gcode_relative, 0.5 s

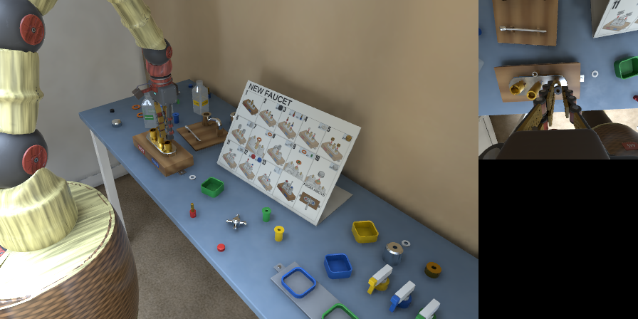R 508 271 120, 0 -1 -100, -5 -100 1, 15. Base. Camera -27 -720 809, 52 62 -59, 76 -65 0

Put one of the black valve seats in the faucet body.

G91 G1 X-1.5 Y3.1 Z-8.5 A0.0 B0.0 C0.0 S9.7
